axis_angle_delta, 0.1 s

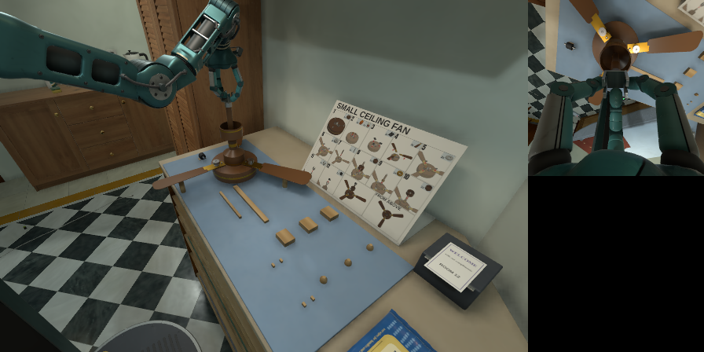R 598 237 309, 0 0 -100, -10 -99 0, 19, tips 0 -26 151, 21 12 151, 2 -1 139. Base. Camera 278 -506 566, 43 69 -58, 84 -54 -2

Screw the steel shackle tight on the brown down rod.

position: -0.1 0.1 0.1; rotation: 0.00 0.00 -1.00 3.0; gripper: 0.3; thumb: 0.0 2.5 -1.2; index: -2.9 -1.7 -1.7; middle: -0.1 0.1 0.1
base: 0.0 0.0 0.0
